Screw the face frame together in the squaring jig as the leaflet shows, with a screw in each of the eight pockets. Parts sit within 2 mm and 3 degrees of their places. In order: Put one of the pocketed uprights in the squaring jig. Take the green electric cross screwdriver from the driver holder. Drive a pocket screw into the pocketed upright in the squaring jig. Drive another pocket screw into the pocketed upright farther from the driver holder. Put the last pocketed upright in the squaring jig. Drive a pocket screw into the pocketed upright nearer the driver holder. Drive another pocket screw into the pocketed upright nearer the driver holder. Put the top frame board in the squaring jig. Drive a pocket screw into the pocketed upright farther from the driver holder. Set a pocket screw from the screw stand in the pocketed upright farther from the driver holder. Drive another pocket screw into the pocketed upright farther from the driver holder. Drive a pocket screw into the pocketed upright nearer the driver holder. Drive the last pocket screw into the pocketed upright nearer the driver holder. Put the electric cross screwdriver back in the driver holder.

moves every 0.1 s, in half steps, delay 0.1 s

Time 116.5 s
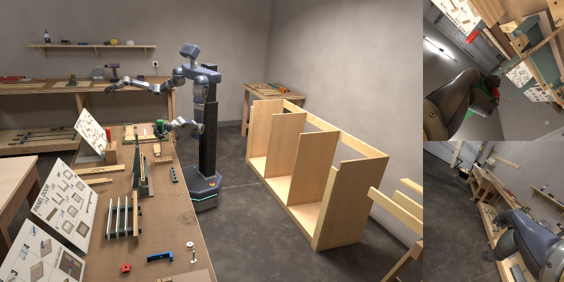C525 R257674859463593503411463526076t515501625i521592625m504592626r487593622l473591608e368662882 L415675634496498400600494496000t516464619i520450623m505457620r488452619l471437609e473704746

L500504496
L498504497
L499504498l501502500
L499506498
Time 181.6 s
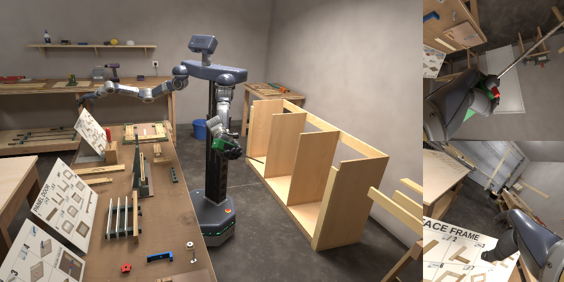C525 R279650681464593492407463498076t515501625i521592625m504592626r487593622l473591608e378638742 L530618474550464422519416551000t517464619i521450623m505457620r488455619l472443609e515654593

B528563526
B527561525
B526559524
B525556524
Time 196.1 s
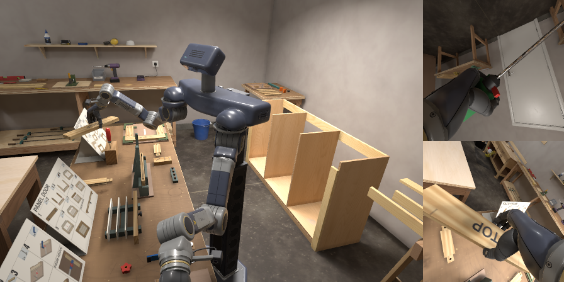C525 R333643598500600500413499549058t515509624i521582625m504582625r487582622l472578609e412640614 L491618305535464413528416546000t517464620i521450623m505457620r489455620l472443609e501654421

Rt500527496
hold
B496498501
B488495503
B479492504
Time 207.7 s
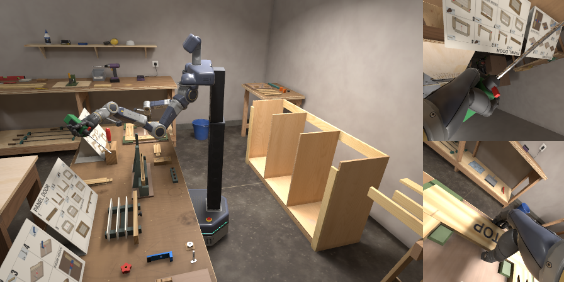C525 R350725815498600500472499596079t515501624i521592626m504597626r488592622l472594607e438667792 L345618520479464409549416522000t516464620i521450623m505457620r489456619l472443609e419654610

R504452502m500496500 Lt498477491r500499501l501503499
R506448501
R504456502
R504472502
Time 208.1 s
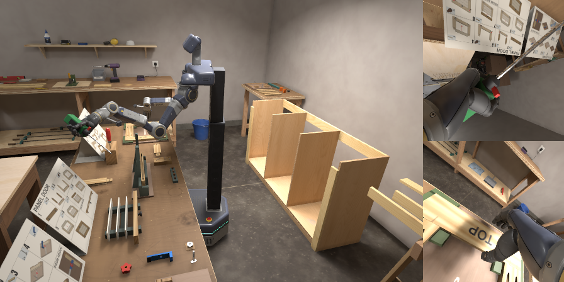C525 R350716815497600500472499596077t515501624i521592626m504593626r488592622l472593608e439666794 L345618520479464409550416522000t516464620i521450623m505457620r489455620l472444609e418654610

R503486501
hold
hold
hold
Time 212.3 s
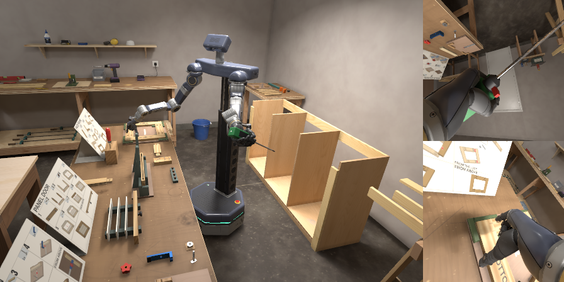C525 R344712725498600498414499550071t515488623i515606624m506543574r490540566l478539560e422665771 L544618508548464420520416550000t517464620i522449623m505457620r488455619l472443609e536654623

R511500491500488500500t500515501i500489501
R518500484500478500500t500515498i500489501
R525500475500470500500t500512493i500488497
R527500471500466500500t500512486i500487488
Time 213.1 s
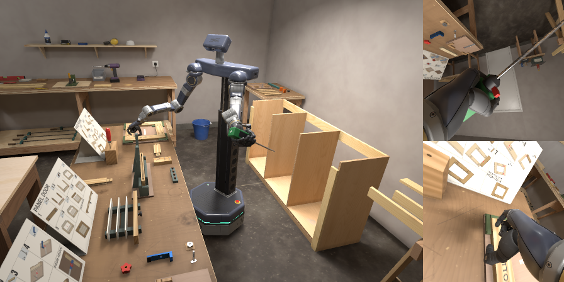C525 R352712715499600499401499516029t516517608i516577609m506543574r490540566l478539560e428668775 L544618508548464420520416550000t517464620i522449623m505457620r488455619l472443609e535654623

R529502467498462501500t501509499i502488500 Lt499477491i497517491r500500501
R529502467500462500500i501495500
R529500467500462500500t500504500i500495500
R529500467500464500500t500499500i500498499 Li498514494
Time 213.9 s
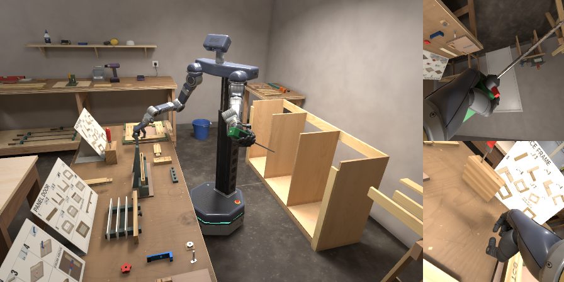C525 R365713700499600499409498459005t517532605i519559606m506543573r490540565l479539559e430667780 L544618508548464420520416550000t517464620i520450622m505457620r488455620l472443609e535654623

R529500467499462498500m500500501
R529500467498464501500
R529500467498464501500 L502496503
R529502467500462500500
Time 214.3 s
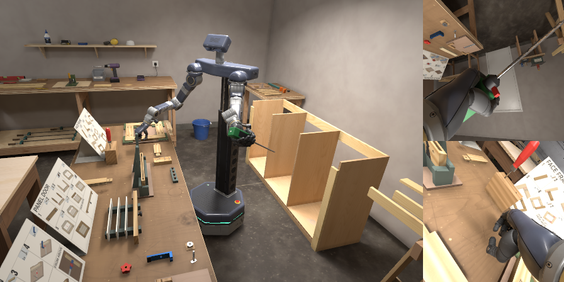C525 R371713692499600498424498435006t518532606i518562608m506544574r490540566l479539560e426664781 L544618508548464420520416550000t517464620i520450622m505457620r488455620l472443609e535654623

R529502467500462500500e463472497
R529500467500462500500
R529500467500462500500
R527500469499462498500 Lt498477491r500501499l500503499
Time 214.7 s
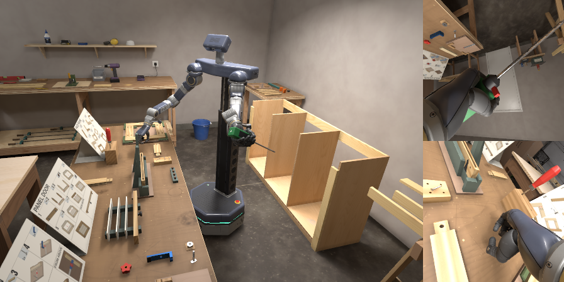C525 R378714684499600499446499416006t518532606i518563608m506544574r490540566l479539560e419659781 L544618508548464420520416550000t517464620i520450622m505457620r488455620l472443609e536654623

R529500470499462498500
R529500467500464500500
R531500466500464500500
R529500467498462501500
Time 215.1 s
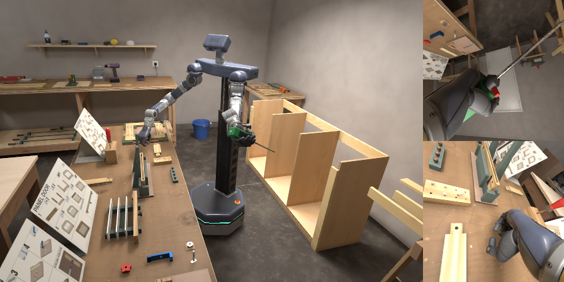C525 R384714677500600499472499404006t518532606i518563608m506544574r490540566l479539560e412654777 L544618508548464420520416550000t516464620i520450622m505457620r488456619l471444608e536654623

R529500467498462501500
R529500467500462500500
R529500467500462500500
R529500467500464500500
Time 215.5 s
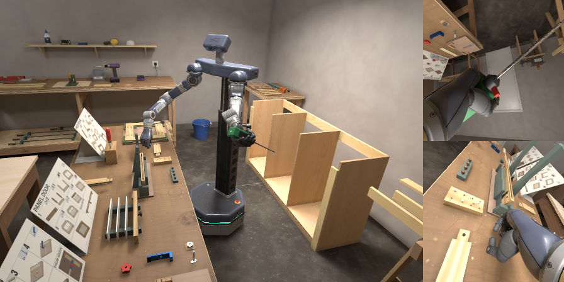C525 R391715669500600499501499400006t518532606i518563608m506544574r490540566l479539560e408652770 L544618508548464420520416550000t516464620i520450622m505457620r488456619l471444608e536654623

R529500467500464500500e485490453
R530502469500462500500e487490449
R529500470500462500500e490494447
R527500469500462500500e494494442
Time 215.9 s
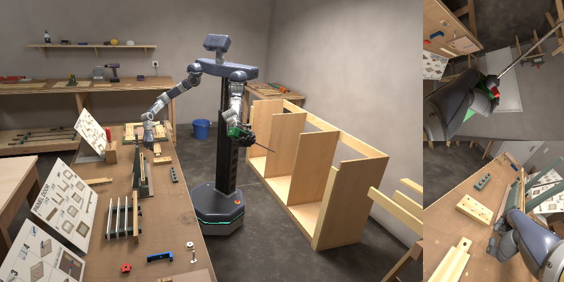C525 R397715661500600500529500404006t518532606i518563608m506544574r490540566l479539560e405650760 L544618508548464420520416550000t516464620i520450622m505457620r488456619l471444608e536654623

R529500467500462500500e497492438
R529500467500462500500e500492436
R529500467500464500500e502492435
R529500470500464500500e504490436
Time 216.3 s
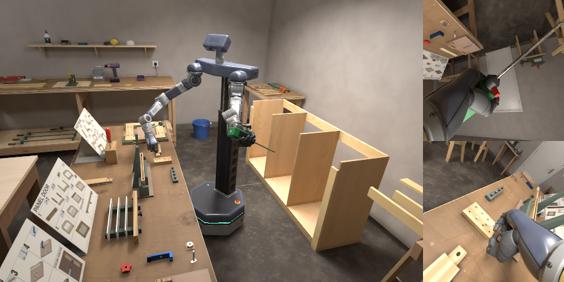C525 R403715654500600500555500417006t518532606i518563608m506544574r490540566l479539560e404648747 L544618508548464420520416550000t516464620i520450622m505457620r488456619l471444608e536654623

R525500472498466501500e508488438
R519500481498476501500
R512498490500486500500
R505498497500494500500
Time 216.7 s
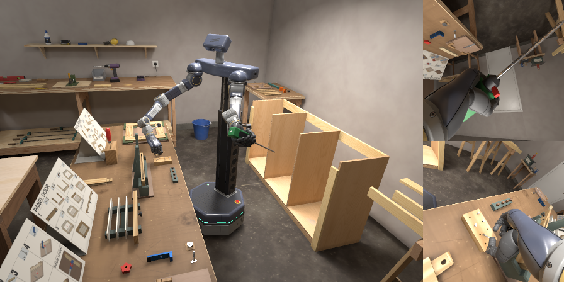C525 R409716647500600500574500432006t517532606i518563608m506544574r490540566l479539560e405646735 L544618507548464420521416550000t516464620i520450622m505457620r488456619l471444608e536654623

hold
Lt497477491l502502500
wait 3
R500498504
R499498506
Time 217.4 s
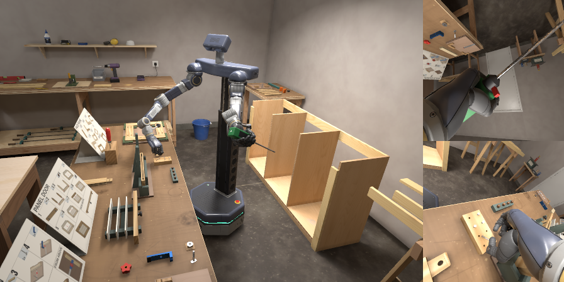C525 R409716646500600500575500434006t518532606i518563608m506544574r490540566l479539560e405646733 L544618508548464420520416550000t516464620i520450622m505457620r488456619l471443609e536654623

hold
hold
hold
R501504502500498500500
R502510503500496500500
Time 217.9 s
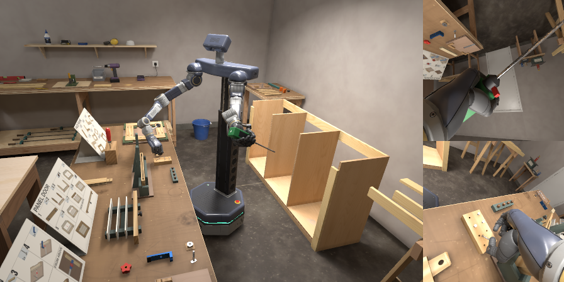C525 R409716646500600500575500434006t518532606i518563608m506544574r490540566l479539560e405646734 L544618508548464420520416550000t516464620i520450622m505457620r488456619l471443609e536654623

R502520503500494500500
R502530503500492500500
R502534503499492498500
R502532503499494498500
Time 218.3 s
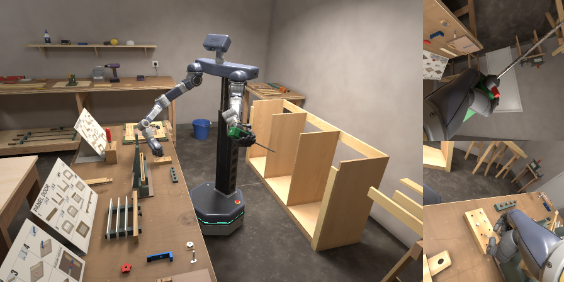C525 R409720646500600500578500438006t518532606i518563608m506544574r490540566l479539560e407647731 L544618508548464420520416550000t516464620i520450622m505457620r488456619l471443609e536654623

R502524503500496500500
R502516503
R500508504498498501500
R500504504
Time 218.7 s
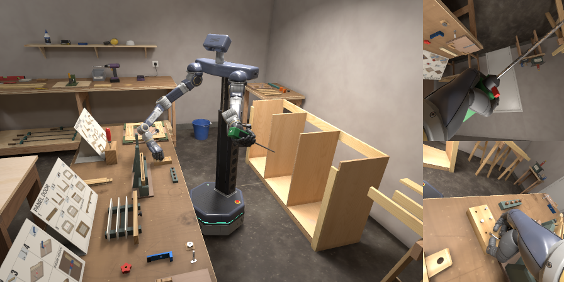C525 R410726646501600500580500440006t518532606i518563608m506544574r490540566l479539560e410649727 L544618508548464420520416550000t516464620i520450622m505457620r488456619l471443609e536654623

hold
hold
Rt500504500i500496500
Rt500505500
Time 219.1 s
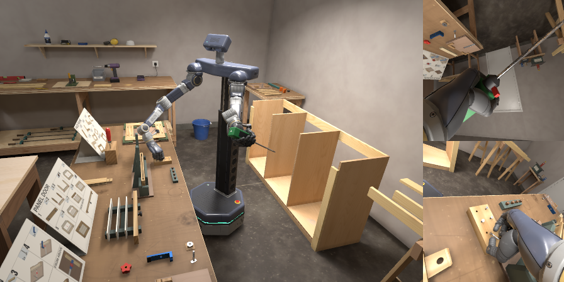C525 R410727646500600500581499441006t517532606i518562607m506544574r490540566l479539560e410649727 L544618508548464420520416550000t516464620i520450622m505457620r488456619l471443609e536654623

Ri500496500
Ri500496501
Ri500496501
Rt500501500i500496500
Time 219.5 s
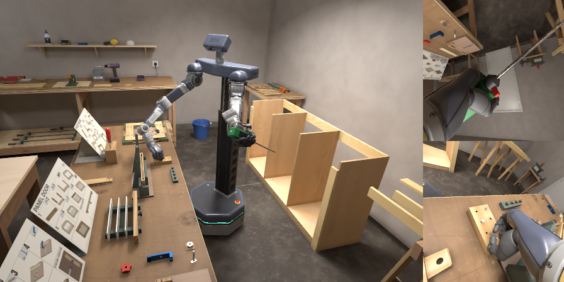C525 R410726646501600500581499441000t518537606i518558608m506544574r490540566l479539560e410649727 L544618508548464420520416550000t516464620i520450622m505457620r488456619l471443609e536654623

Rt500502500i501495500
Rt500502500
R499502506t500503500i500496500
Rt500500499i499500500
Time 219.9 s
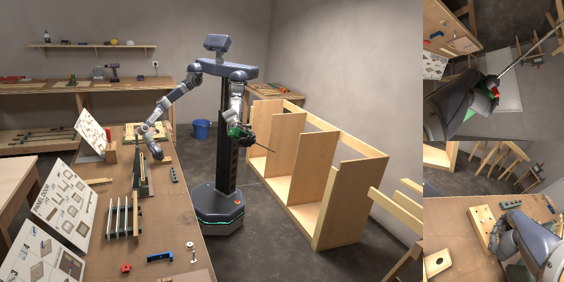C525 R410726646501600500580499441000t518538606i519554607m506544574r490540566l479539560e410649727 L544618508548464420520416550000t516464620i520450622m505457620r488456619l471443609e536654623

Rt500502498i500498499m500500498r500500498l500500498
Rm500500497r500500497
Rt501503499i501497499m500500497r500500497l501500497
Rm500500497r500500497
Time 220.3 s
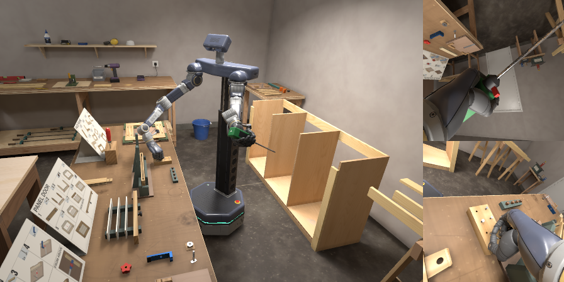C525 R410727646500600500581499441000t517539605i519553607m506544572r490540564l479539558e410649727 L544618508548464420520416550000t516464620i520450622m505457620r488456619l471443609e536654623

Rm500500497r500500497l501501498
R499500506i500497499m500500497r500500497l500500498
R499496506m500500497r500500497l500500498
R500492504m500500497l500500498
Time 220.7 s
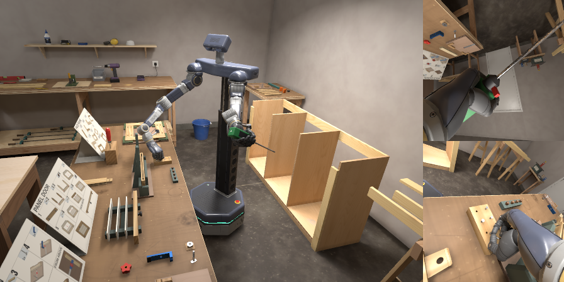C525 R410726646500600500581500441000t518539606i519553607m506544568r490540561l479540555e410649727 L544618508548464420520416550000t516464620i520450622m505457620r488456619l471443609e536654623

R500486504
R500482504m500501498r500501499l500501498
R502482503
R502482503
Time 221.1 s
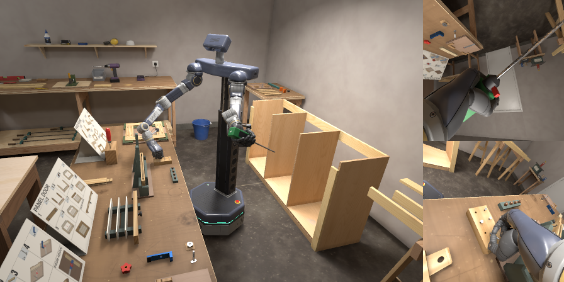C525 R409724646500600500581500441000t518539606i519553607m506544565r490541559l479541553e409648728 L544618508548464420520416550000t516464620i520450622m505457620r488456619l471443609e536654623

R499484503t500503499i501497498r500501499
R499488503
R499492503
Re495492496
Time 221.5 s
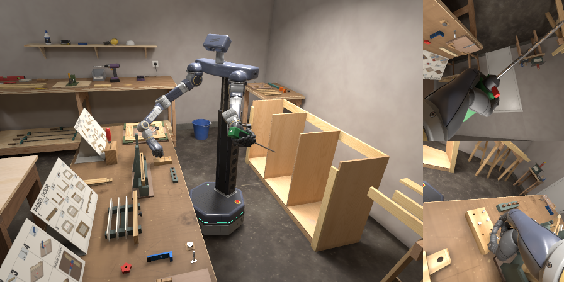C525 R409721646500600500581500441000t518539606i520553608m506545565r490542558l478541552e408648729 L544618508548464420520416550000t516464620i520450622m505457620r488456619l471443609e536654623

hold
R502498503
hold
R500496504 Li500514494l502504499
R500490504
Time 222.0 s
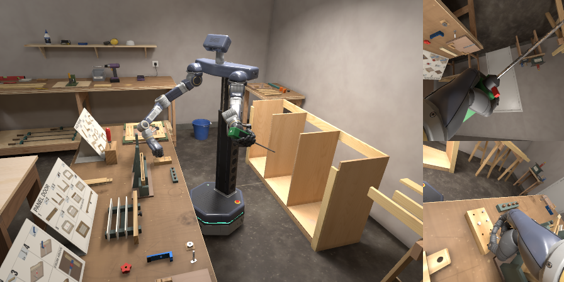C525 R409721646500600500581500441000t518539606i520553608m506545565r490542558l478541552e407647729 L544618508548464420520416550000t516464620i520450622m505457620r488456619l471443609e536654623

R500482504
R499470503
R499460503
R502464503
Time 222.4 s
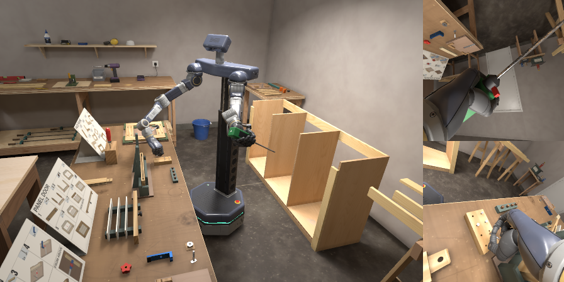C525 R409717646500600500581500441000t518539606i520553608m506545565r490542558l478541552e406646731 L544618508548464420520416550000t516464620i520450622m505457620r488456619l471444609e536654623

R502476503
R499488503
hold
hold
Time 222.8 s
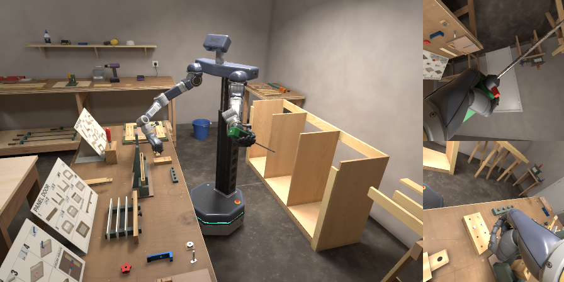C525 R409712646500600500581500441000t518539606i520553608m506545565r490542558l478541552e405644732 L544618508548464420520416550000t516464620i520450622m505457620r488456619l471444609e536654623

hold
B500498499
B498493495
B496485490
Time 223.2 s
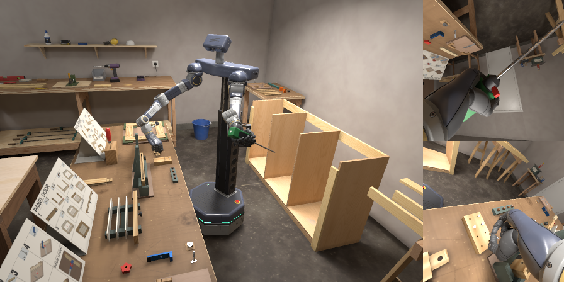C525 R409712647500600500580500441000t518539606i520553608m506545565r490542558l478541552e404644732 L544619508548464420521416550000t516464620i520450622m505457620r488456619l471444609e535654623

R498498508 B493476485
B491468481
B489461476
B488455472
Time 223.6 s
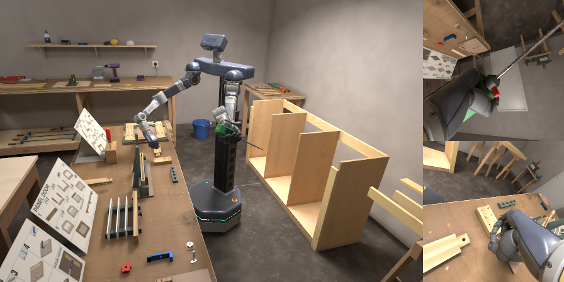C525 R399712663500600500577500437000t518539606i520553608m506545565r490542558l478541552e399644746 L526618517543464418523416549000t516464620i520450622m505457620r488456619l471444609e526654632

B486449468
B484445465
B482441462
B481437460
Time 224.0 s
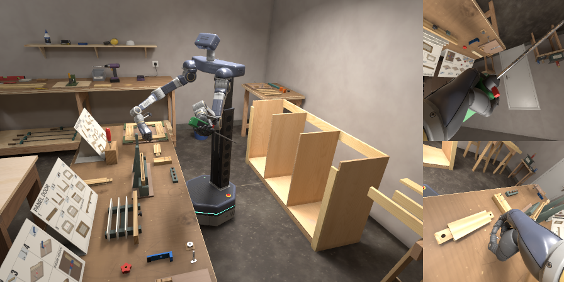C525 R381712696500600500570500429000t518539606i520553608m506545565r490542558l478541552e390644777 L493619538535464414528416546000t516464620i520450623m505457620r488456619l471444609e505654651

B480434458
B480433458
B480433458
B480434458
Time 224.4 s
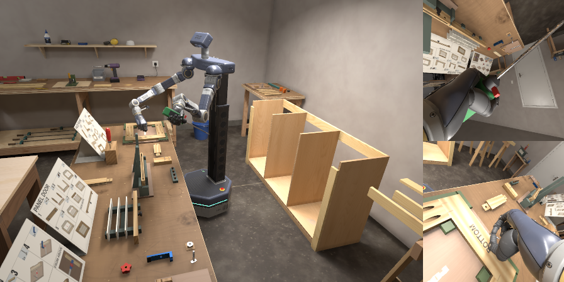C525 R363712741500600500561500421000t518539606i520553608m506545565r490542558l478541552e383644819 L454618570524464410534416543000t516464620i520450622m505457620r488456619l471444609e481654680

B481436459
B482439461
B483442463
B484447466
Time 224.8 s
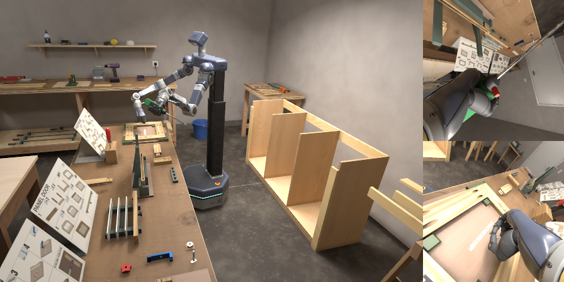C525 R352712786500600500551500414000t518539606i520553608m506545565r490542558l478541552e381644861 L421618605512464408539416538000t516464620i520450622m505457620r488456619l471444609e461654711

B486452469
B488458473
B490464478
Ri500496497r499501499 B492472483
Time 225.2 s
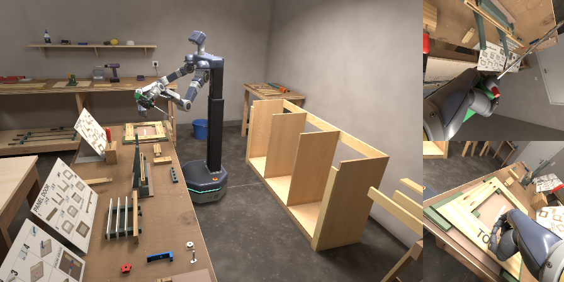C525 R347712819500600499543499410000t518539606i520553608m506545565r490542558l478541552e383644893 L399618633504464407542416535000t516464620i520450622m505457620r488456619l471444609e448654736

B495480487
B497488492
hold
hold
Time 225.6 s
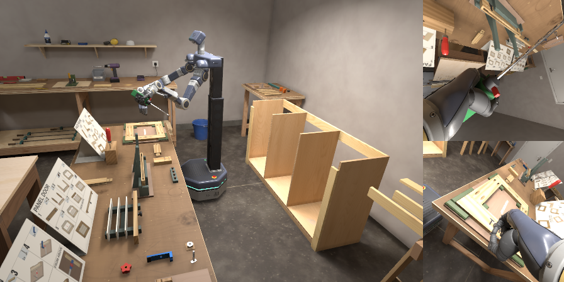C525 R346712832500600499539499408000t518539606i519553607m506545565r490542557l478541552e385644907 L392618644501464407543416533000t516464620i520450622m505457620r488456619l471444609e443654747

hold
hold
hold
hold
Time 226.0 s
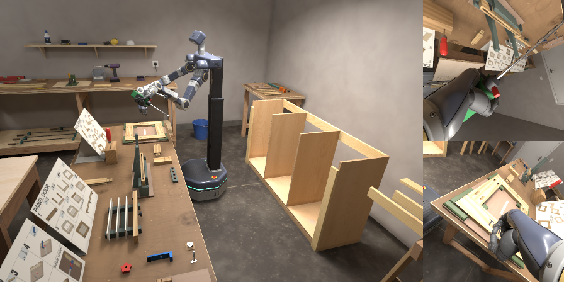C525 R346712830500600500540500408000t518539606i519553607m506545565r490542557l478541552e385644907 L392619642501464407543416533000t516464620i520450623m505457620r488456619l471444609e443654747

hold
hold
hold
hold
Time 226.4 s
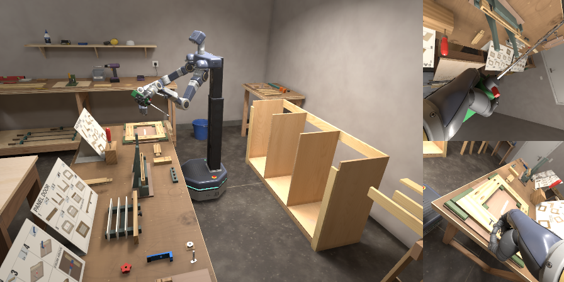C525 R346712831500600500540500408000t518539606i519553607m506545565r490542557l478541552e385644907 L392618643501464407543416533000t516464620i520450623m505457620r488456619l471444609e443654747

R506498501500504500500
R511498498500512500500
R517500494500520500500
R524500490500528500500
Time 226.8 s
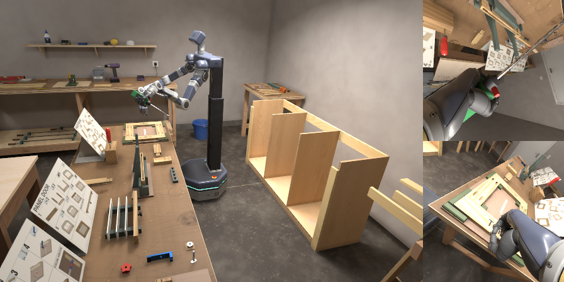C525 R347712830500600500534500406000t518539606i519553607m506545565r490542557l478541552e386645909 L392618643501464407543416533000t516464620i520450623m505457620r488456619l471444609e443654747

R529502486500534500500
R530500484498536501500
R532500483498536501500e513506525
R530500484500536500500
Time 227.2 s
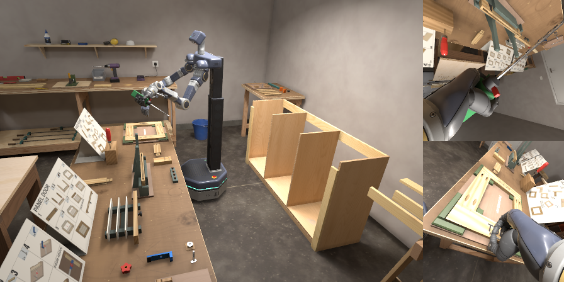C525 R353712826500600500509500400000t518539606i519553607m506545565r490542557l478541552e390648915 L392618643501464407543416533000t516464620i520450623m505457620r488456619l471444609e443654747

R530500484500536500500
R531500485500536500500
R533500484500536500500
R532500483500536500500
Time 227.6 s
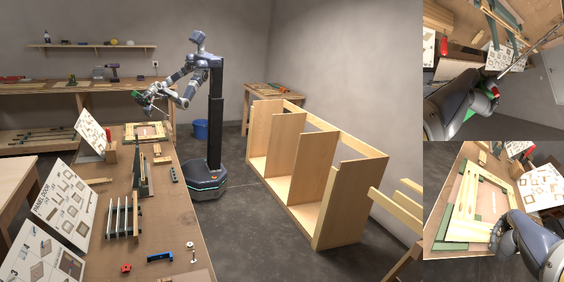C525 R360713822500600500482500402000t518539606i519553607m506545565r490542557l478541552e392649919 L392618643501464407543416533000t516464620i520450623m505457620r488456619l471444609e443654747

R530502484500536500500
R530500484498536501500e517526489
R530500484498536501500e521532484
R530500484500538500500e526538477
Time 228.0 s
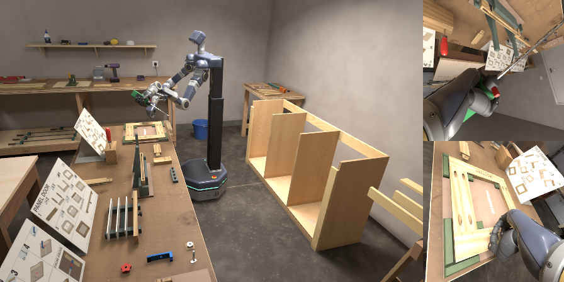C525 R366713818500600500456500410000t518539606i519553607m506545565r490542557l478541552e395654918 L392618643501464407543416533000t516464620i520450623m505457620r488456619l471444609e443654747

R530500484500538500500
R530500484500536500500
R528500485500536500500
R530500484500536500500
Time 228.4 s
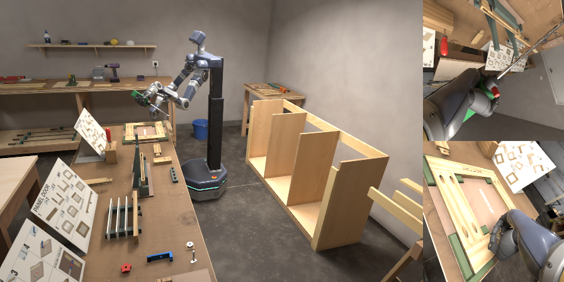C525 R372713814500600500433500426000t518539606i519553607m506545565r490542557l478541552e402662913 L392618643501464407543416533000t516464620i520450623m505457620r488456619l471444609e443654747

R530500484500536500500
R530500484501536502500 Li500513495
R530500484499536503500e510514456
R530502484498536501500e506508454
